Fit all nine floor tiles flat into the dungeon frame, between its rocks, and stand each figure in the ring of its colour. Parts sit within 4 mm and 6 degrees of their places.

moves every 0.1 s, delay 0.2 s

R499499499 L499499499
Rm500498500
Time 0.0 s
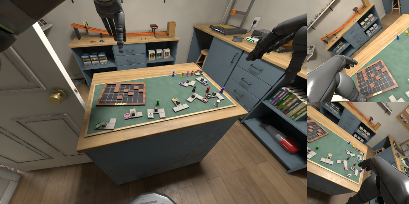C544 R576537323500600500486500599096t515488623i521606624m504606625r487607622l472604602e630536264 L471536363500600500514500401096t515512623i521394624m504394625r487393622l472396602e418521293

Ri498500500m500481499r500489501l500498501
Ri496500500m500456485r500458494l502476507
R499498498i495500500m502444462r502436467l506446496
Rm502457456r503447447l507438468
Ri498500500m502480467r502475452l504460454
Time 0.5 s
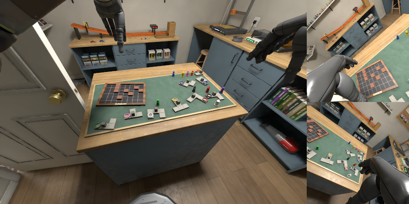C544 R576537323500600500486500599081t515488623i518606624m504563611r488565615l474579609e630536264 L471536363500600500514500401096t515512623i521394624m504394625r487393622l472396602e418521293

hold
Rm500498493l501500485
Ri499499500m500500495r500500498l501500494
R497500505500503500500t500506501i499494501l501500496 L492499493
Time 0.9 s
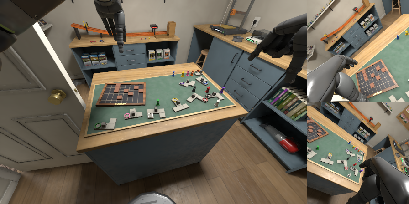C544 R576537323500600500487500599071t515488623i516605624m506543578r490540567l478539564e630536264 L471536363500600500514500401096t515512623i521394624m504394625r487393622l472396602e418521293

R494502514500507500500t500511501i500489501 L480499485
R491506524500513500500t500512501i500486501 L466499476
R488512531500516499500t500513500i500487500 L456499470
R487518535501518499500t500513500i500487500 L452499467
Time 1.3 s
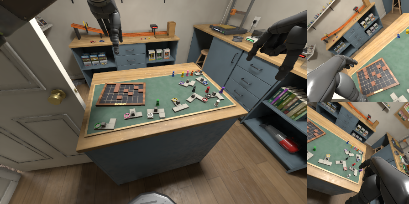C544 R574538329500600499496501600056t515498624i515594625m506543574r490540567l479539560e628533267 L465536358500600500514500401096t515512623i521394624m504394625r487393622l472396602e410522291

R488523535501518500500t500513500i500488500 L451499465
R490527534501518500500t500514500i500487500e487492520 L452499465
R490530533500517500500t500512500i500488500e486491520 L452498465500500500500
R490532531501516500500t500510500i500488500 L451499465
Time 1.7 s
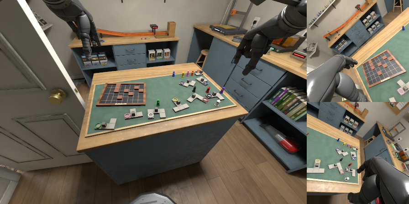C544 R570547343500600500520500598033t515513624i515578625m506543574r490540567l479539560e623530275 L446537345500600500514500401096t515512623i521394624m504394625r487393622l472396602e393525280

R489534530501515500500t500508500i500493500 L451499465
R490536529501515500500t500509500i500495500 L451500465
R490537529500515500500t500500499r500500499 L451499465
R491538527500514500500t500504499i500492499m500500499r500501498l500500499 L454499467
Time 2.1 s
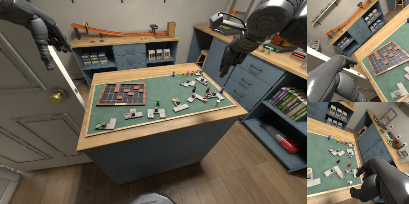C544 R566561356500600500541500591016t515524624i515568625m506543574r490540567l479539560e617528285 L427537332500600501514501401096t515512623i521394624m504394625r487393622l472396602e378531265

R491540527501514500500t500502500i500498500m500500501r500501500l501500500e479503525 L458498469
R492541526501513500500t500504500i500497499m500501500r500501500 L466499475
R493542525501513500500t501508499i501494498m500500498r500500498l500500498 L475499481
R494543523500512500500t500499500i500501500m500500501r500499500l499500500 L486499489
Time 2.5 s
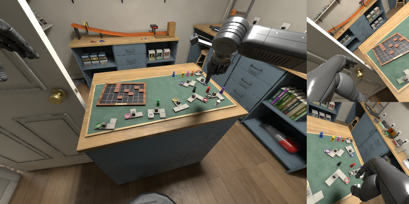C544 R562578368500600500558500581011t515527624i516564625m506543574r490541566l479539560e609530295 L410537320500600501514501401096t515512623i521394624m504394625r487393622l472396602e369536251

R494544522500511500500t500502500i500498500m500500501l500500499 L495499495
R495540517501509500500t499497501i499505501l500500501
R497533511501506500500i499503501e487511513
R499520505501503500500
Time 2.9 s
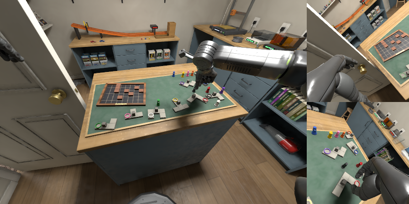C544 R560595376500600499570500571008t515530624i516562625m506543574r490540566l478539559e600537304 L406537317500600500514500401096t515512623i521394624m504394625r487393622l472396602e368538247

L501498498
hold
R501499499
R501499499
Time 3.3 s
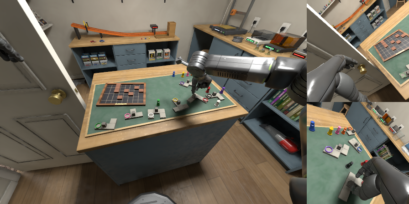C544 R559601378500600500572500569011t515528624i515566626m506544574r490540566l478539559e598538306 L406537317500600500514500401096t515512623i521394624m504394625r487393622l472396602e368538248

hold
hold
R501498498 L501498498
R501497498
hold
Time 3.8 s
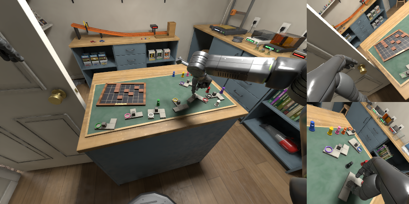C544 R559601378500600500572500570011t515528624i515566626m506544574r490540566l478539559e598538306 L406537317500600500514500401096t515512623i521394624m504394625r487393622l472396602e368538248

hold
hold
R501506499
R502512499
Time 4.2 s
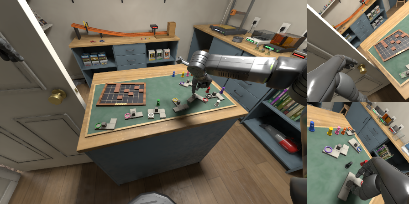C544 R560600378500600500572500570011t515528624i515566626m506544574r490540566l478539559e599538306 L406537317500600500514500401096t515512623i521394624m504394625r487393622l472396602e368538248

R502517498
R502516499t500503500i500496500
R501513499t500505500i500494500
R501507499t500505500i501494500
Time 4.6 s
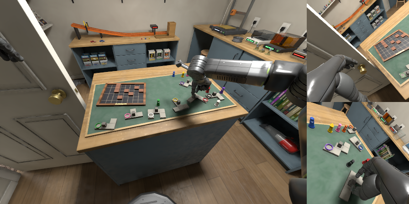C544 R560606377500600500572500570011t515529624i515565626m506544574r490540566l478539559e599541306 L406537317500600500514500401096t515512623i521394624m504394625r487393622l472396602e368537248

R500503499t500505500i501494500
Rt500502500
Rt500504499i500494498m500500499
Rt501509497i501490496m500500497r500501498l501500498
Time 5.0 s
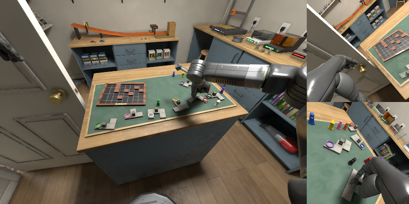C544 R560609378500600500572500570003t515533624i516559625m506544573r490540565l479539558e599542307 L406537317500600500514500401096t515512623i521394624m504394625r487393622l472396602e368537248

Rt501513496i502487495r500500497
Rm500500497l501501497
Rt501513496i502487496m500500497r500500497
R499491499m500500497r500500497l501501498
R497478499500498500500m500500497l500500498
R489468498500494500500m500500497r500500497l500500498e499483498
R481466497500489500500
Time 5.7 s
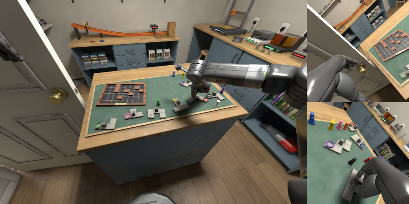C544 R560607377500600500572500570003t515533624i516558626m506544569r490540561l479540555e599540306 L406537317500600500514500401096t515512623i521394624m504394625r487393622l472396602e368537248

R472470497500484500500t502513496m500500497r500501497l500501498
R467478497500481500500
R465488496500480500500
R465494496500480500500m500500497r500501498l500501498
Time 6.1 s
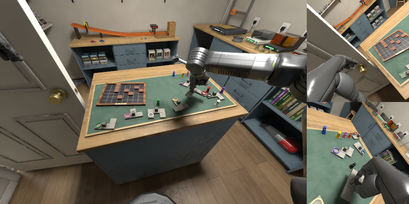C544 R551594377500600500559500581003t515533624i516558626m506544566r490540558l478541553e597535306 L406536317500600500514500401096t515512623i521394624m504394625r487393622l472396602e368537248

R465497496500480500500e490497505
R466499497500480500500e490498505
R465499496500480501500m500501499r499502499e490498505
R464499496500479501500
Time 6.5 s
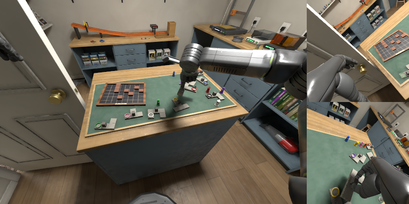C544 R537592376501600500534500594003t515533624i516558626m506544563r490541556l478542551e593534308 L406537317500600500514500401096t515512623i521394624m504394625r487393622l472396602e368537248

R465498496500480501500
R466499496500480500500
R465499496500480500500
R465499497500480500500e486501507
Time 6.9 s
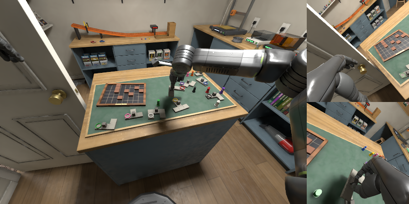C544 R522593375500600500506500600003t515533624i516558626m506545563r490543556l478542551e589535311 L406537317500600500514500401096t515512623i521394624m504394625r487393622l472396602e368538248

R465499497500480501500e486500506
R465498496501479501500
R465498496501479501500
R465499496500480500500 L502498499
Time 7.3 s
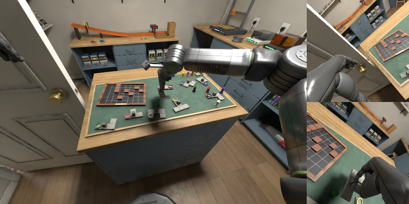C544 R508593373500600499478501598003t515534624i516558626m506545563r490543556l478542551e583535313 L406537317500600500514500401096t515512623i521394624m504394625r487393622l472396602e368538248

R466499496500480500500
R465499496500480501500
R465499497500479501500
R465499497500480501500e475506507
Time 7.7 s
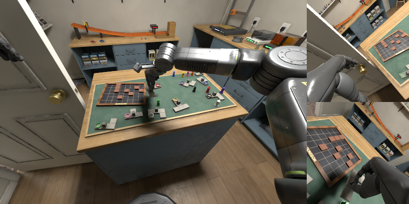C544 R493592372501600500451500587003t515534624i516558626m506545563r490543556l478542551e576538316 L406536317500600500514500401096t515512623i521394624m504394625r487393622l472396602e368537248

R466499496501480500500
R465499496501480500500
R467500496500480501500
R469501497500481501500
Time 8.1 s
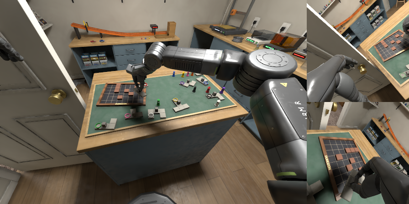C544 R479593371501600500429500570003t515534624i516558626m506545563r490543556l478542551e565541319 L406536317500600500514500401096t515512623i521394624m504394625r487393622l472396602e368537248

R475501497500485501500
R481502497501489500500
R490502498501493500500
hold
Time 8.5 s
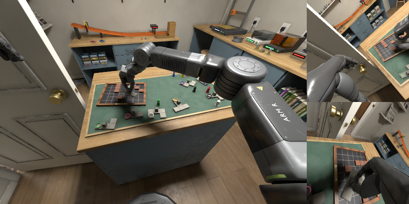C544 R467593370500600499414500552003t515534624i516558626m506545563r490543556l478542551e556546320 L406537317500600500514500401096t515512623i521394624m504394625r487393622l472396602e369537248

R500499499
hold
hold
B500499501
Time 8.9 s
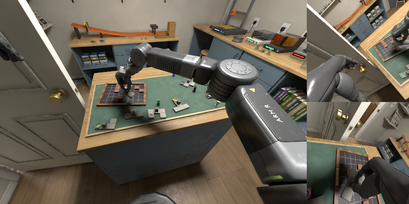C544 R465594370500600500412500548003t515534624i516558626m506545563r490543556l478542551e554547320 L406536317500600500514500401096t515512623i521394624m504394625r487393622l472396602e369537248

B502495508
B505486520
B509475536
B512465550
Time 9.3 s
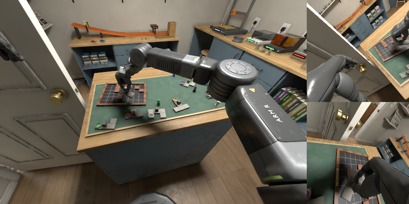C544 R465594370500600500412500548003t515534624i516558626m506545563r490543556l478542551e555547322 L407537317500600500514500401096t515512623i521394624m504394625r487393622l472396602e370537247

B515457562
B518452570
B520449574
B521448576
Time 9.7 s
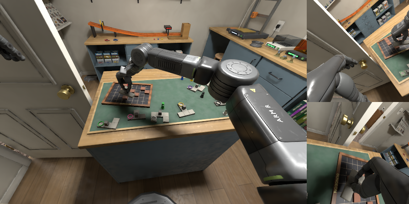C544 R465594370500600500412500548003t515534624i516558626m506545563r490543556l478542551e555547323 L407536317500600500514500401096t515512623i521394624m504394625r487393622l472396602e371537246

B520449574
B518452570
R501498499 B516458562
B513465551
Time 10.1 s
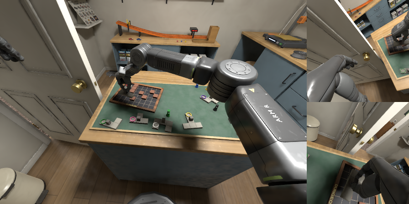C544 R464594370500600500412500548003t515534624i516558626m506545563r490543556l478542551e554547322 L406536317500600500514500401096t515512623i521394624m504394625r487393622l472396602e370537246

B509475536
B505485522
hold
hold
